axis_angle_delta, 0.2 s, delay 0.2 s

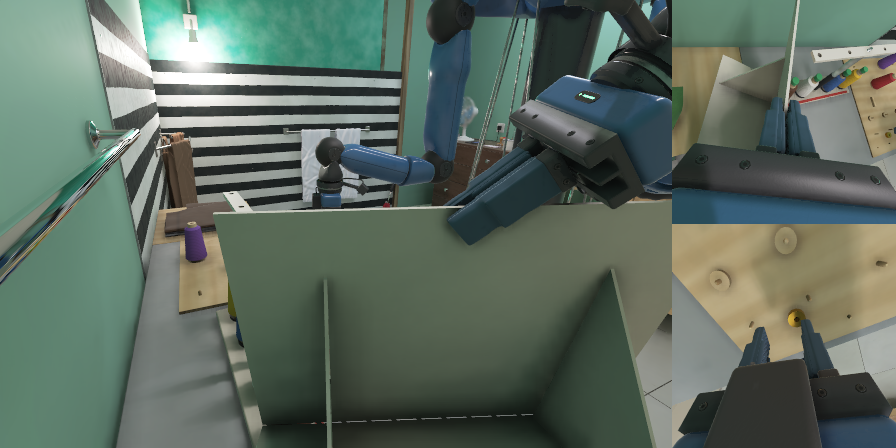R 347 -365 87, 0 0 -100, -64 -77 0, 40. L 710 133 353, 41 -60 -69, -70 -69 18, 7. Base. Camera 967 227 443, -69 -63 -36, -68 73 2

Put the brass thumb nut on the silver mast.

right position: -1.9 -1.0 -1.7; rotation: -0.03 0.01 -1.00 6.5
left position: 0.0 0.0 0.1; gripper: 0.0
base: 0.0 0.0 0.0
